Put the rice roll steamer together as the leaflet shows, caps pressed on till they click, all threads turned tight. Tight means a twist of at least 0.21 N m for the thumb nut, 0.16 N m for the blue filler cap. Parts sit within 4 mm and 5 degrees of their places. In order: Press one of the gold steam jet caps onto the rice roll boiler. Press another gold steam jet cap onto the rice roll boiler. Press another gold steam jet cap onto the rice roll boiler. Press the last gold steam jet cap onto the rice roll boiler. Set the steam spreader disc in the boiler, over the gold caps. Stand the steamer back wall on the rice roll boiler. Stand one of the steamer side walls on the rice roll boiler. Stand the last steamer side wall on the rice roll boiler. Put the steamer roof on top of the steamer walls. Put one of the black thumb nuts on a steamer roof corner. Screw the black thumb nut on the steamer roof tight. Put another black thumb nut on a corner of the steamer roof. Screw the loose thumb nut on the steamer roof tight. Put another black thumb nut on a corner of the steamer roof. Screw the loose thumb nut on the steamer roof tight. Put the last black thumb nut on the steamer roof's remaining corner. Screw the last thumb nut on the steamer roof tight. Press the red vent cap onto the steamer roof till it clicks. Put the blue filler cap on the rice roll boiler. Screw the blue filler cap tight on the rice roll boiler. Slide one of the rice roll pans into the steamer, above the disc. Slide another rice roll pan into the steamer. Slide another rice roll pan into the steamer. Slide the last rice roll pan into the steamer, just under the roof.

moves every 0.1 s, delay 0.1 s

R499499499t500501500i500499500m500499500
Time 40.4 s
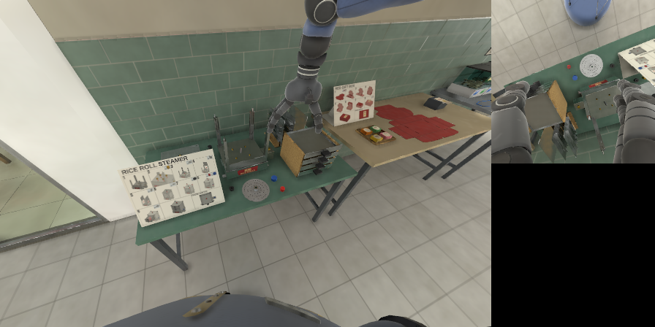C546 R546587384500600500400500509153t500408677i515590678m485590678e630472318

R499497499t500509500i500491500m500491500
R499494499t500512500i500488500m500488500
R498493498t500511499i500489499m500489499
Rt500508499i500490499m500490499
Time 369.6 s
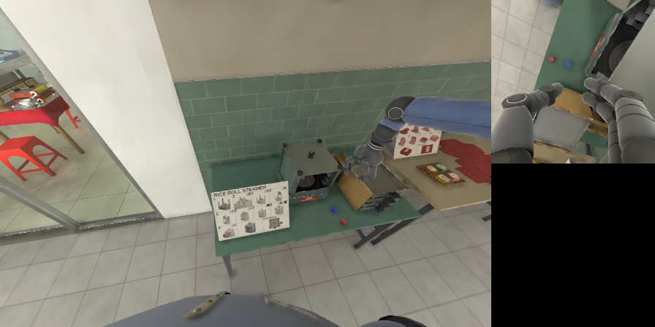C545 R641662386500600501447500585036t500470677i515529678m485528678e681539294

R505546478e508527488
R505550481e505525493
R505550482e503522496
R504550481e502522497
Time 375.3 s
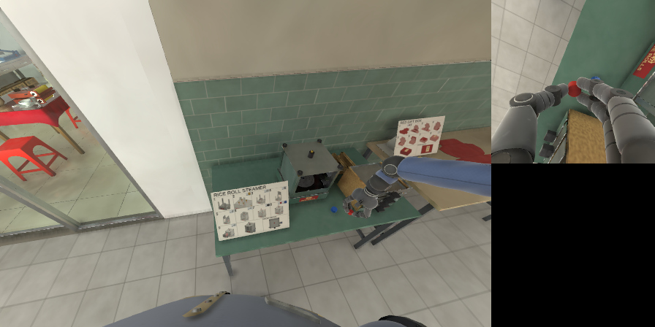C545 R647707363500600501447499585014t500481676i515515678m485518678e687560282

R486449519
R486448519
R486449519e494480513
R485449520e493478515
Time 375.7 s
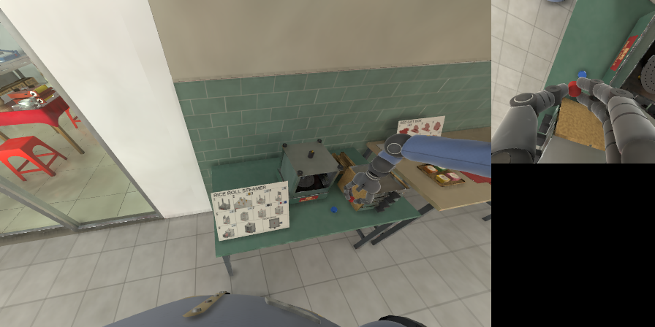C545 R643686371500600501447499585013t500481676i515515678m485518678e687553283

R484449521
R483452523
R481455526
R477461532e482483532
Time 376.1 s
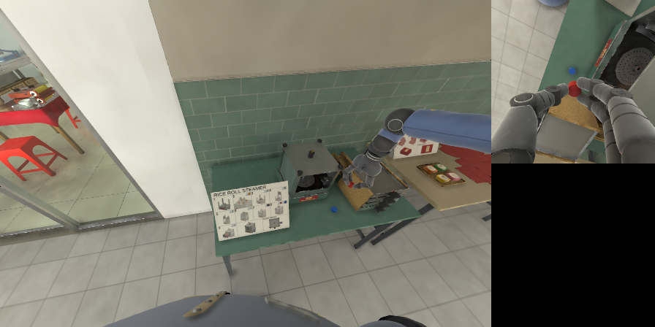C545 R636665381500600501447499585013t500481676i515515678m485518678e684544289

R474468536t500515494i500490496m500486495e476476539
R472476541t500513495i500491497m500487495e472474542
R470481543t500512496i500492497m500488496e469482544
R470485543e469491542
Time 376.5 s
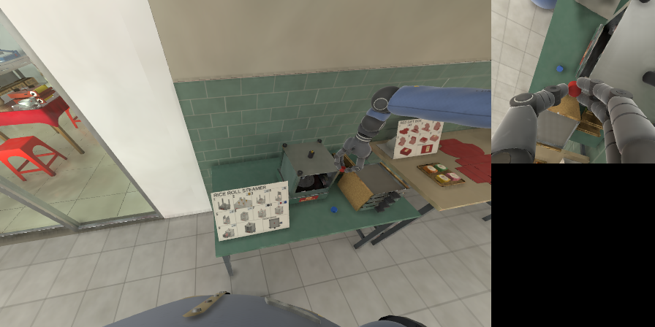C546 R626654397500600500447500585014t500481676i515516678m485518678e675535303

R469487543t500512495e468496541
R470488543e466496540
R469488543
R470488542t500513495m500487495
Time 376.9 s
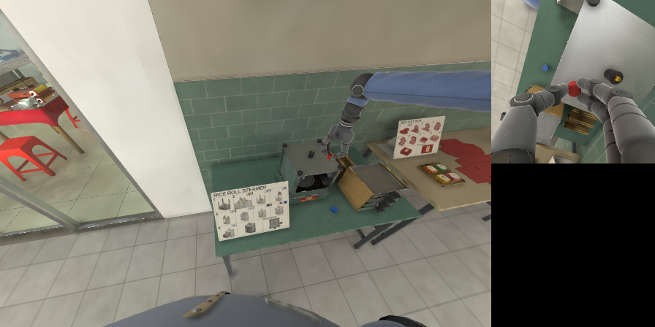C546 R613649415500600500447500585014t500481676i515516678m485518679e661530320

R472489539m500488495
R476490533m500487495
R481492526t500512495m500488496
R487498517
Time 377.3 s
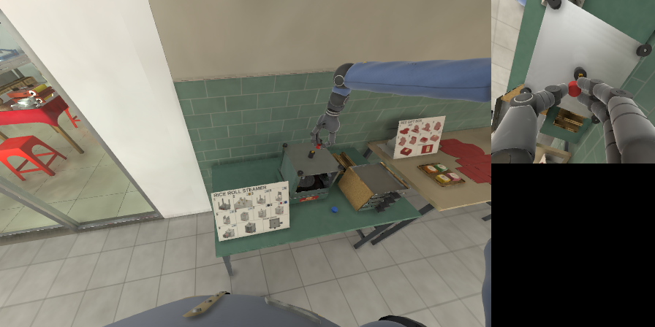C546 R603645431500600500447500585014t500481676i515516678m485518678e647530334

R492504510e486504512
R496504504
hold
hold
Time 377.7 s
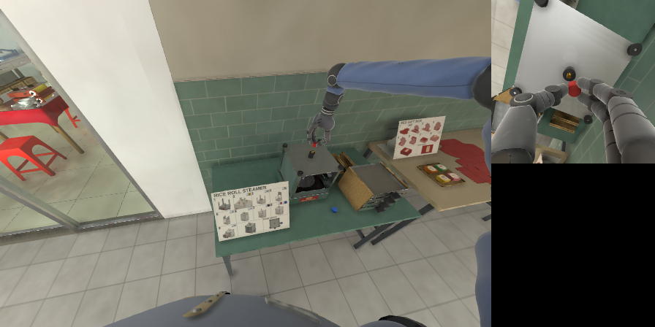C546 R600647435500600500447500585014t500481676i515516678m485518679e641530338

hold
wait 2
R498499498
hold
hold
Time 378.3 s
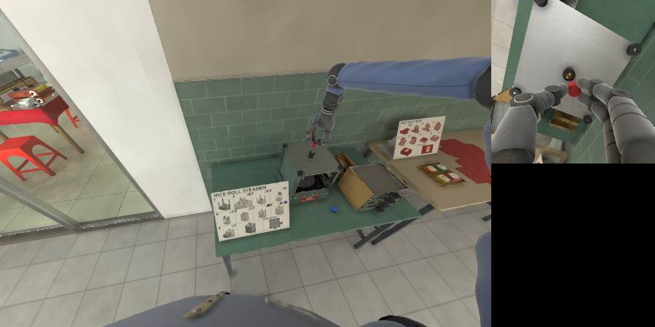C546 R600647435500600500447500585014t500481676i515516678m485518679e642530338

hold
R497502492
R494506487
R495510486
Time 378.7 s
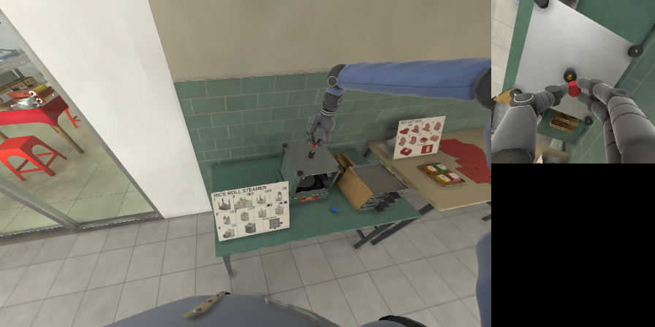C546 R600648433500600500447500585014t500481676i515516678m485518679e642530338

R496510490
R497508495
R498505498
R498503499
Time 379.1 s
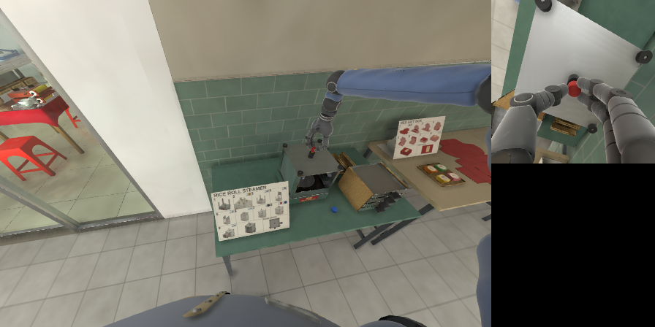C546 R598652431500600500447500585014t500481676i515516678m485518679e644533337

R499502499
hold
R499500498
hold
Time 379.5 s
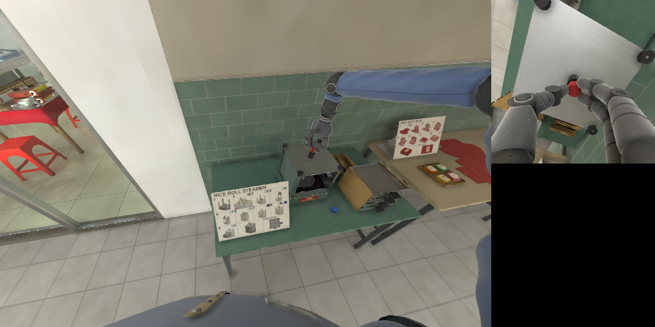C546 R599653431500600500447500585014t500481676i515516678m485518679e644534337

hold
R499501499t500515494i500490496m500485494
R499504499t500517493i500489495m500484493
R498506498i500488495m500483493
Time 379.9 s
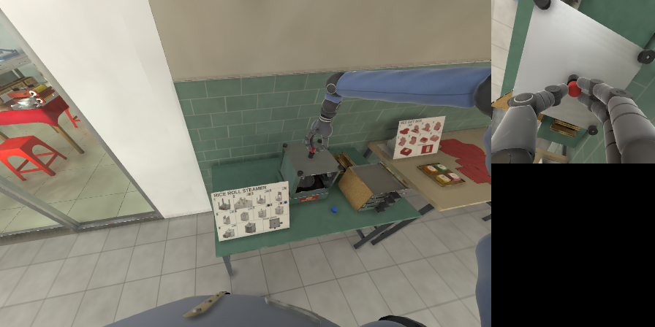C546 R599654431500600500447500585014t500481676i515515678m485518678e644534337

R498506498t500512495i500492497m500488495
R498506498t500513495m500487495
R498508498t500515494i500491497m500486495
R498508499t500517494i500489496m500484495
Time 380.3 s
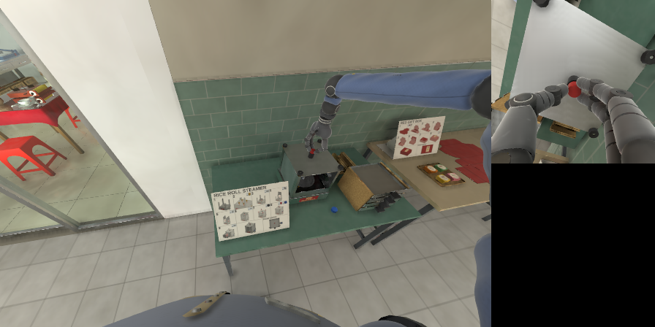C546 R599656431500600501447499585014t500481676i515515677m485518678e644535337

R498507498t500518493i500488495
hold
hold
R499501498t500509497i500494498m500492498
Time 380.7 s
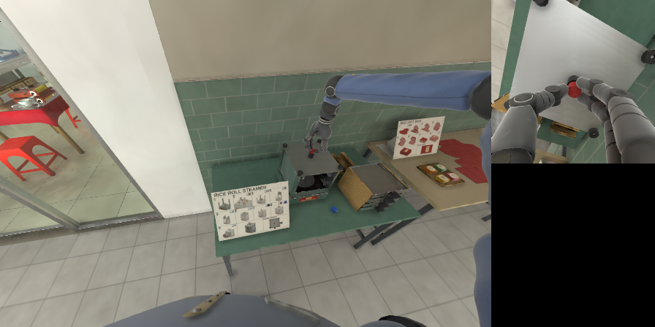C545 R599656431500600501447499585013t500481676i515514677m485518678e644536338

R499497498t500501500i500500501m500500501e497497502
R499496498t500499500i500501500m500501500e497497502
Rt500498500i500502500m500503500
Rt500497499i500503499m500504499
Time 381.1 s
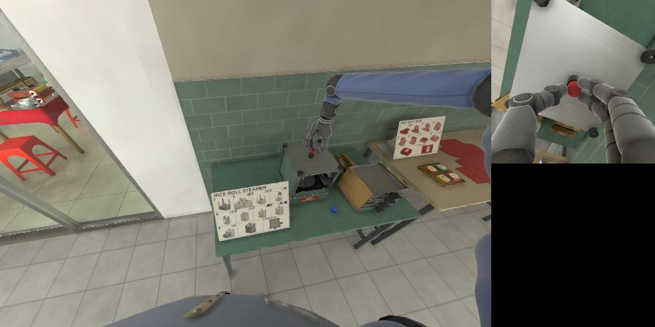C546 R599655431500600500447500585017t500479676i515517678m485520678e644534337

Rt500492500i500510500m500508500
Rt500493500i500511500m500508500
Rm500505500
R498497499t500497500i500505500m500503500
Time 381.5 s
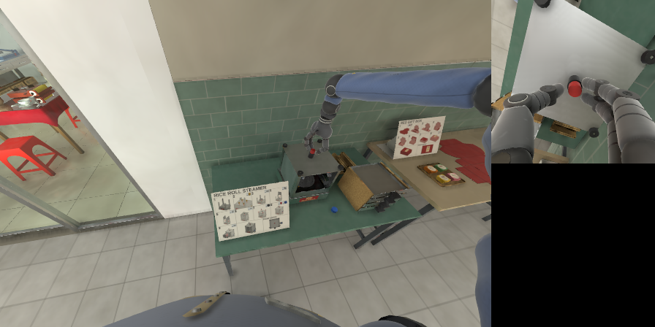C546 R599655430500600500447500585033t500472676i515526678m485527678e644534337

R498490499t500494500i500506500m500506500
R501482497500498499500m500505500
R508479488500492499500
R517482478500485500500
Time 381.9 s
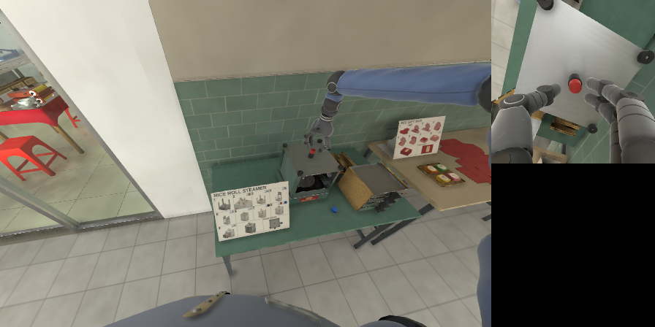C546 R599651430500600500445500583044t500466676i515532678m485533678e645532336

R527487468500478500500
R533491463500473500500e530490469
R535497460499471500500e530492467
R535502460499469500500e529496467
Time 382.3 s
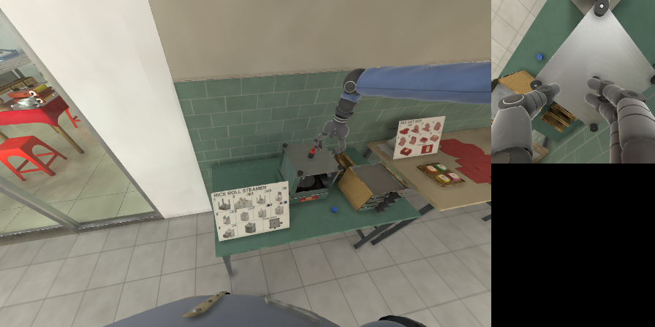C546 R611646417500600501420500560045t500466676i515533678m485533678e656527325

R533510461499468500500e527503469
R532517463499469500500e525506470
R530524465499470500500e522509473
R529529467500470500500e520512475
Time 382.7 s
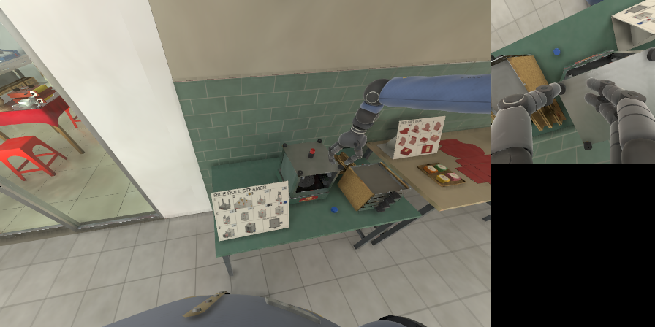C546 R626652401500600500402500519045t500466676i515533678m485533678e668526311

R527533469500469500500e521522475
R524536471500469500500e520530477
R521540475500469500500e516533482
R516544480501469500500e510533489
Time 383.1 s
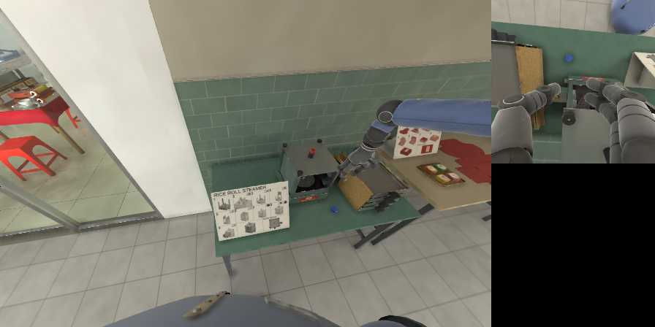C545 R637667389500600500404500474045t500466676i515533678m485533678e677534300

R510548487501469500500
R506550491501469499500
R502551495501469500500
R500552498501470500500e491520517
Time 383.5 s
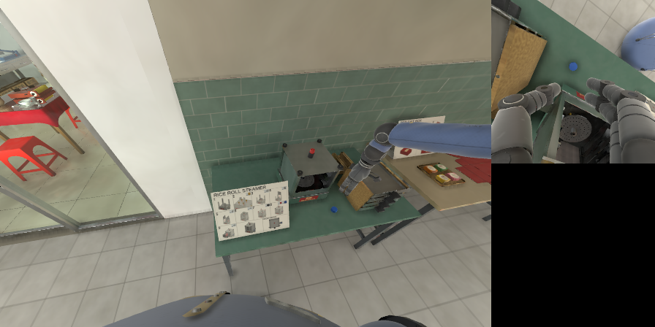C545 R642688384500600500425500434045t500466676i515533678m485533678e679545298

R499552499501471500500
R499551500501471500500
R499550499501472500500e492536511
R498545500502474500500e497544501
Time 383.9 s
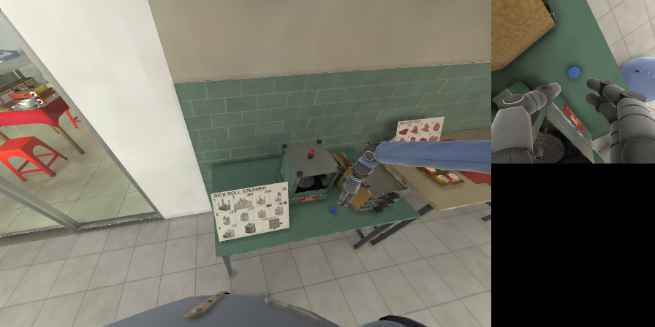C546 R642713384500600499460499408045t500466676i515533678m485533678e675555306

R498539499502481500500e498545498
R499531499501489500500e496534500
R499522499501495500500
R498514500
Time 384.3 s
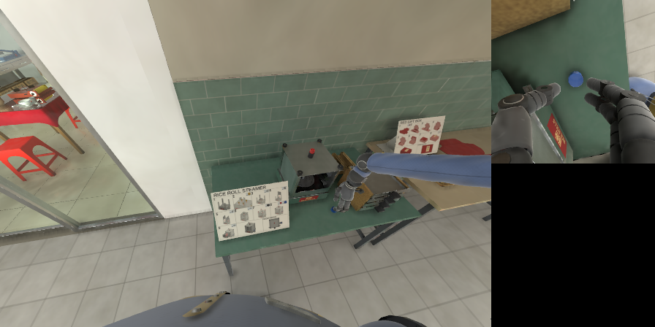C546 R642727384500600499483499401045t500466676i515533678m485533678e673569306

R499506500
hold
hold
hold
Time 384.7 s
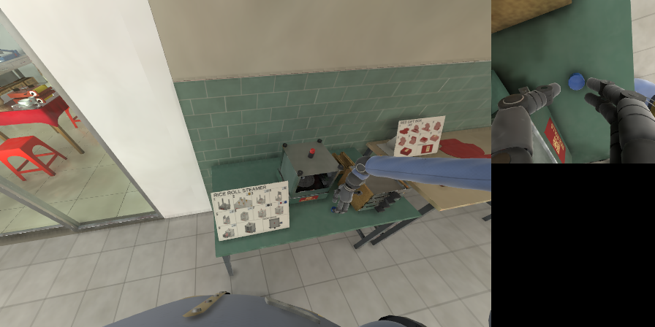C546 R642730384500600500484500401045t500466676i515533678m485533678e672572307

R500506497
R501514495
R501517494
R501512496
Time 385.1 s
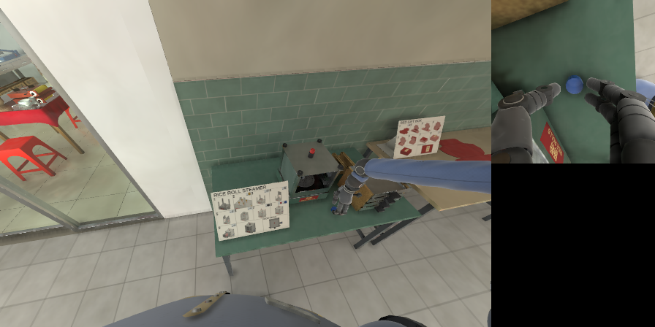C546 R643735383500600500483500401045t500466676i515533678m485533678e672574307

R500507497
hold
hold
hold
hold
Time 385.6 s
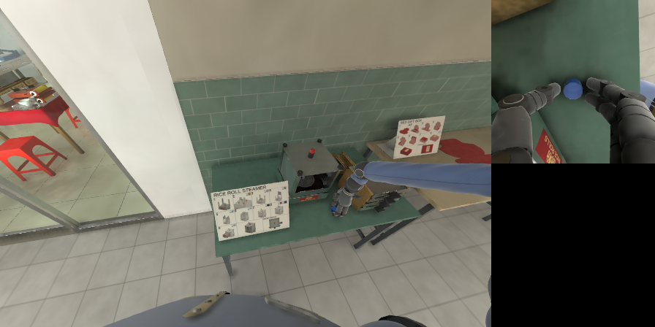C546 R643738382500600500483500401045t500466676i515533678m485533678e671576307

Rt500503500i500497500m500496500
Rt500511500i500489500m500488500
Rt500511500m500488500
Rt500511500i500489500m500488500
Rt500503499i500498500m500497499
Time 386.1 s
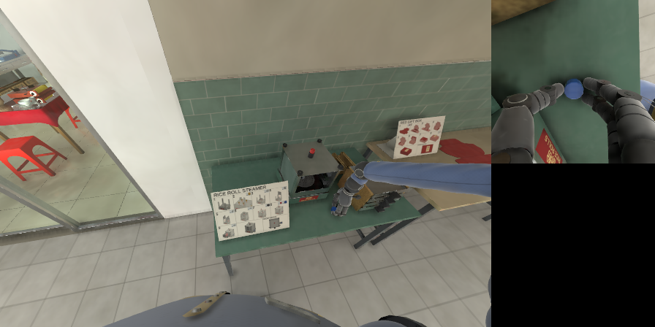C546 R643738382500600500483500401029t500474676i515525678m485525678e671576307

R499498499t500513495i500492497m500489496
Rt500522490i500485494m500482492
Rt500525489i500483493m500480492
Rt500524490i500483494m500480492
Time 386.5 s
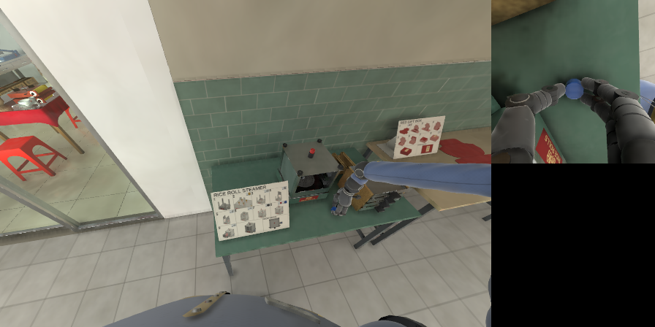C546 R643737382500600500483500401025t500476676i515523678m485523678e671576307

Rt500520492i500485495m500482494
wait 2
R499489499
R500480500
R503471505500499500500
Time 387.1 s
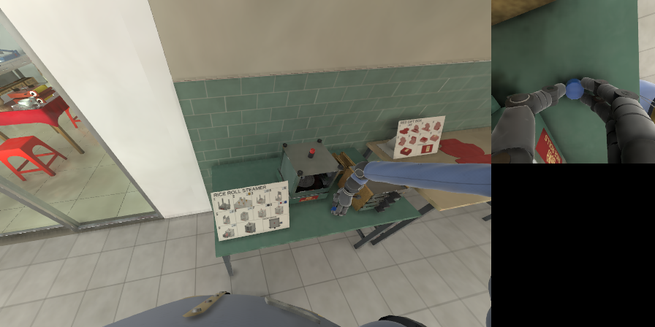C546 R643736382500600500483500401025t500476676i515523677m485523678e672576306

R507466510500498500500
R511461520500497500500t500522491i500484494m500481493e499480505
R515460525500496500500t500520492i500485495m500482494
R517458529500496499500t500523491i500483494m500480493
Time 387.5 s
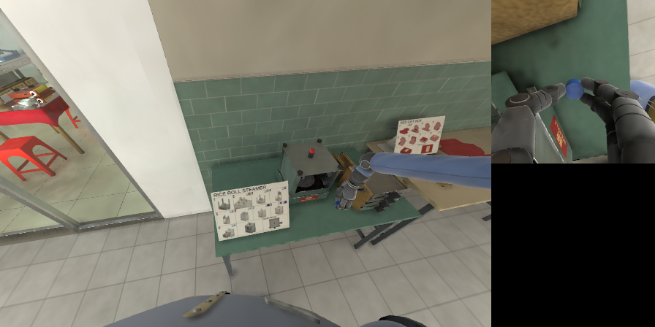C545 R646723387500600501486501401025t500476676i515523677m485523678e674569305

R517457528499496499500t500520492i500485495m500482493
R515456529499496500500t500522491i500484494m500481493
R513456529500495500500
R508455530500495499500t500525490i500482494m500478492
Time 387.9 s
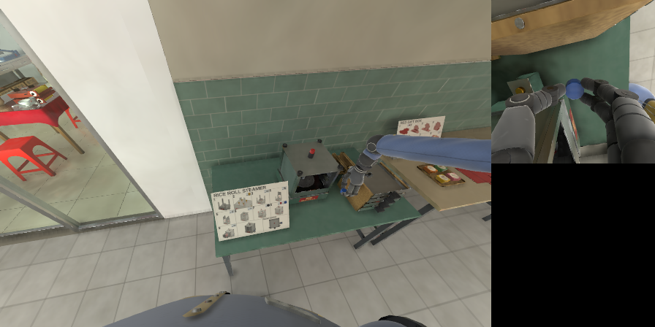C546 R653706399500600500492500400025t500476676i515523677m485523678e672560308

R503454530500496499500t500522491i500484494m500481493
R495455530500496499500t500525490i500482494m500478492
R491456530500496499500t500524490m500479492e481480524
R486456531500495500500t500522491i500484494m500481493e477479527
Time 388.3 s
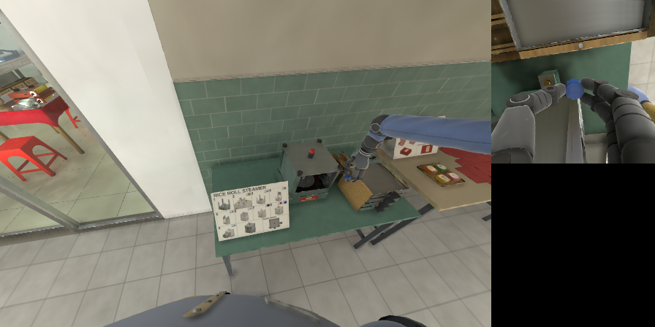C546 R655688412500600501499501400024t500476676i515523677m485523678e669552314

R484457531499495500500t500520493i500485495m500482494
R481462532499495499500
R480472532500494499500
R484502524500493499500t500520492
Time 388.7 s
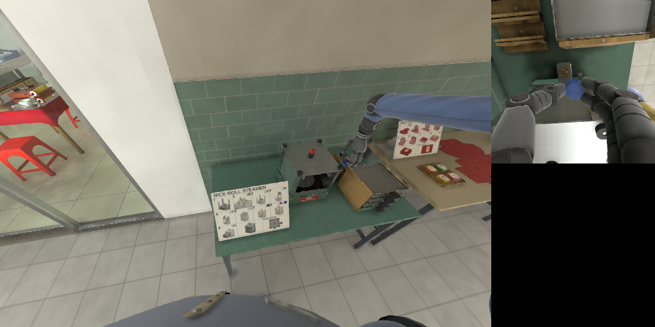C546 R649671426500600500506500400025t500476676i515523677m485523678e660543324

R490531515500493500500
R496546506500494500500t500522491i500484494m500481493
R499546501501496500500t500525489i500482493m500478492
R499540498t500528487i500479492m500476490
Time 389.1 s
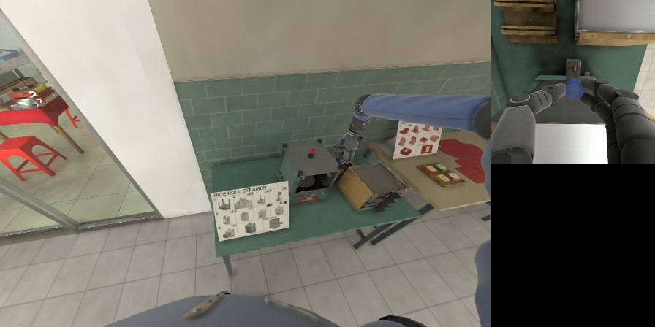C546 R645680433500600499516499401025t500476676i515523677m485523678e651549333

R498532498501498500500t500529487i500478492m500475490
R498522498
R499514499t500526489i500480493m500477491
R500507498t500523490i500482493m500479492
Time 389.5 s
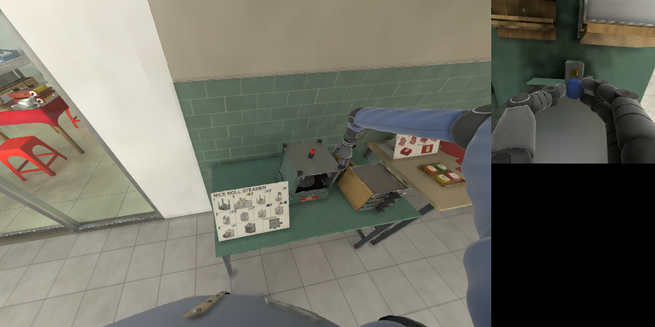C546 R644694433500600499519499402024t500477676i515523677m485523678e648558335

Rt500520492i500485495m500482493
hold
hold
R498499499501498499500
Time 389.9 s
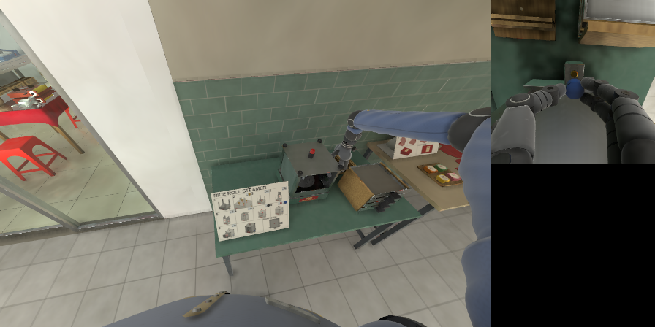C546 R645697433500600500519500402025t500476676i515523677m485523678e649559335

R498502499501496499500
R499505499500493500500
R500507498500490500500
R499509498500486500500
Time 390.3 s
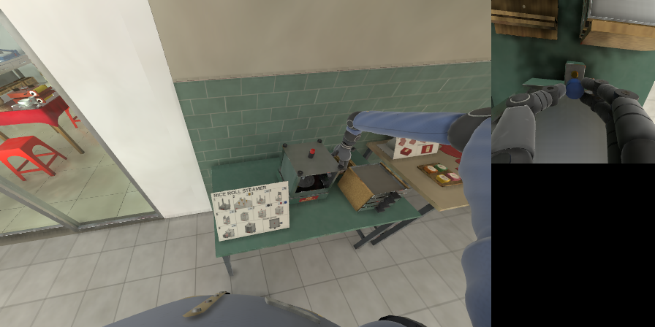C546 R645698433500600500524500403025t500476676i515523677m485523678e648560335

R499511498500484500500
R498512499500483500500t500521491i500484494m500480493e491516505
R499513498500482500500t500524490i500481493m500478492
R500514497501482500500t500527488i500479492m500476491
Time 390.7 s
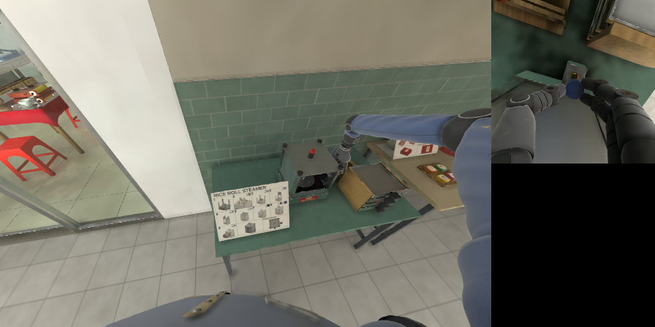C546 R645703433500600500545500411025t500476676i515523677m485523678e646562336

R499512498501482500500t500528487i500478491m500475490e493514505
R499512498501482499500e493518505
R498512498500483499500e490517506
R499512498500485500500e490513505
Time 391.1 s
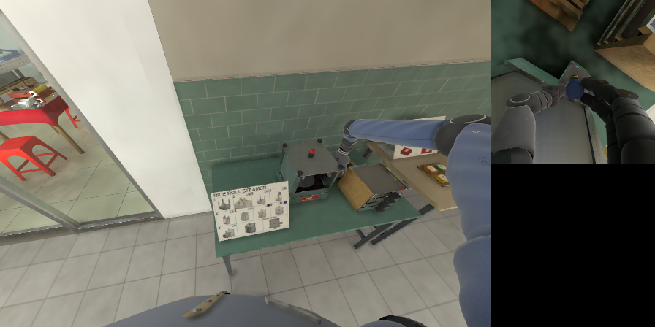C546 R645709433500600500567500426024t500477676i515523677m485523678e645566337

R499509499501488500500
R499508499501492500500
R498507498500496500500t500526489i500480493m500476491
R499506498500498500500t500521492i500484495m500481493
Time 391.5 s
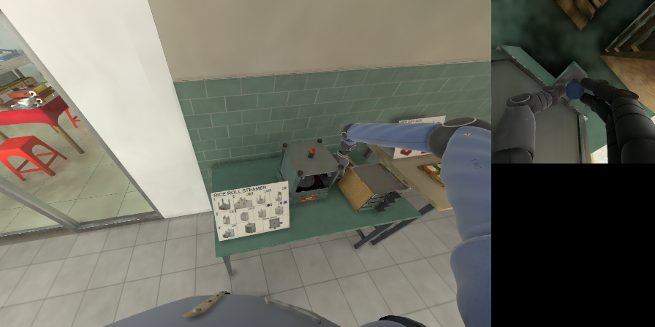C546 R645714433500600501579500439024t500477676i515523677m485523678e644568338

R499504499t500520493i500485495
R500504499t500520492
R499503499
R499503499
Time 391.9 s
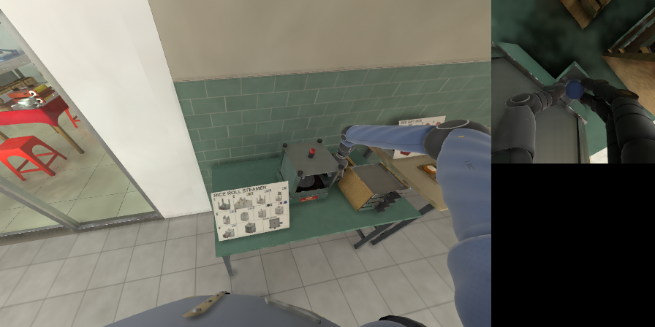C546 R645717433500600500580500441025t500476676i515523678m485523678e643570338

R499502499
R498502498
Rt500523491i500483494m500480493
Rt500526489i500481493m500477492
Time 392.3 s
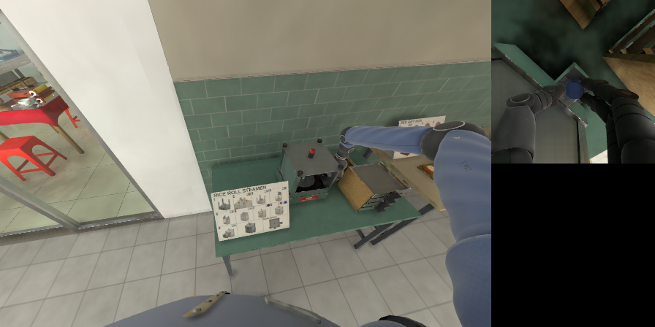C546 R645719433500600501580500440024t500476676i515523677m485523678e642571339

Rt500529487i500478492m500475491
R498500498500503500500t500527488i500479492m500476491
R498499498500519500500t500525489i500481493m500478492
R499499498500536500500t500524490i500483494m500479493
R499500499500548501500t500523491m500480493
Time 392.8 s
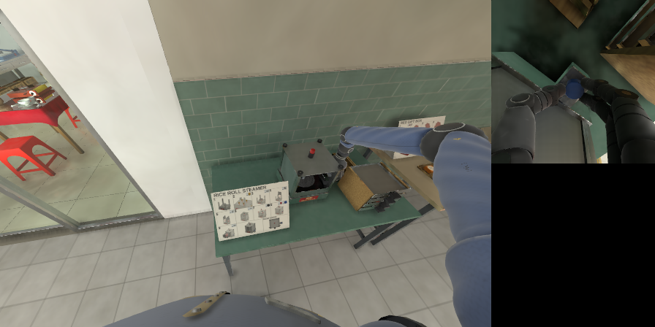C546 R645719433501600500568500427024t500476676i515522677m485523678e642572338

R499499499500554501500t500522491i500484494m500481493
R499499499500556500500
R499499499500555500500t500521492i500485495
R499499499500550500500m500482494
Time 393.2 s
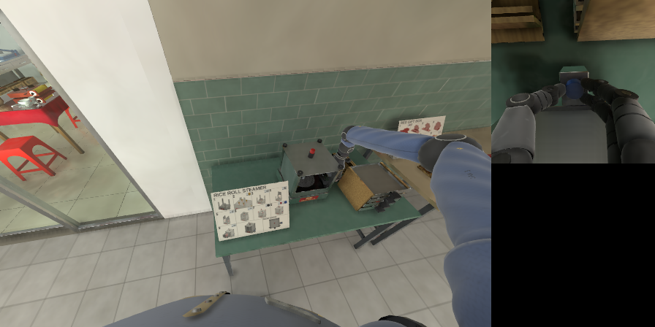C546 R646719433501600500499500400024t500476676i515522677m485523678e644579336

R499499498500541500500
R498499499500524500500
R498499499
hold
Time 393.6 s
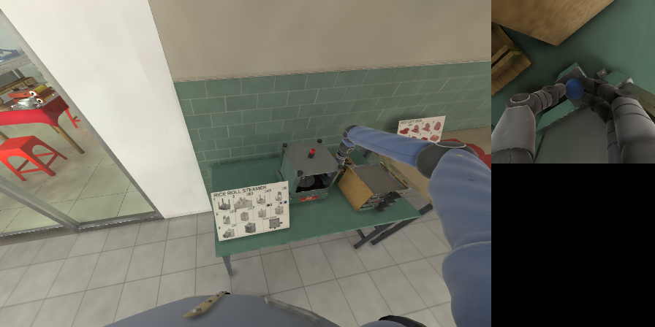C546 R646719433501600500453500412025t500476676i515522677m485523678e644585334

R498499499501500500500
hold
hold
R498500498500499500500t500515495i500489497m500487496
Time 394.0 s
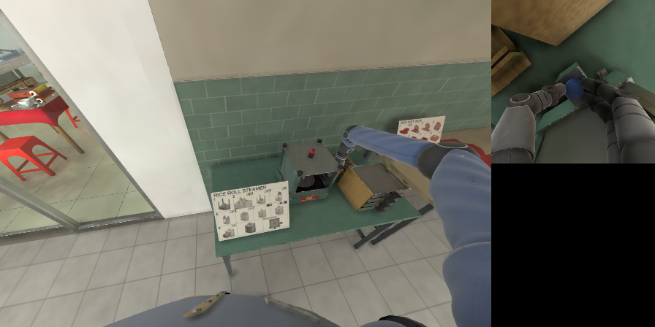C546 R646719433500600500452501412025t500476676i515522677m485523678e645585333

R497500498500498500500t500505498i500496499m500495499
R497500498500497500500t500499500i500501500m500501500
R497501498500494500500t500498500i500502500m500502500
R498501498500480500500t500498500i500504500m500504500
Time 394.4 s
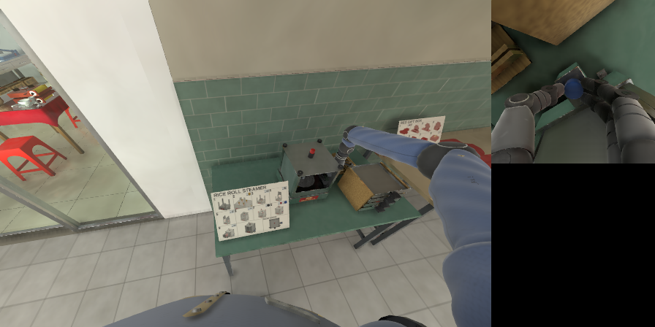C546 R646719433500600500455500411028t500473677i515523677m485524678e645584334

R498500498500463500500t500497500i500505500m500505500
R499498498500452500500e491488510
R499497499500447500500i500502500
R499497498500446500500
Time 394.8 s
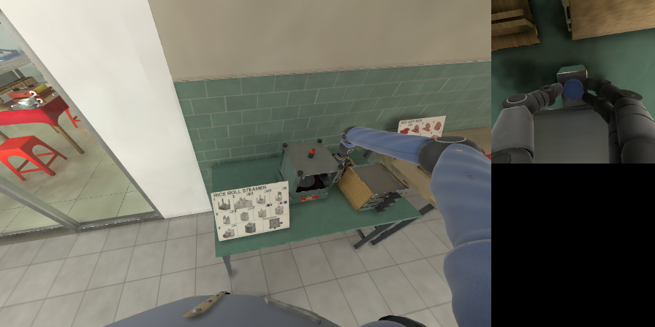C546 R645720432500600500509500400036t500470677i515528677m485528678e644581335

R499497498501447500500i500501500m500501500
R499497499501452500500t500499500
R499498498500461500500
R499498499500477500500
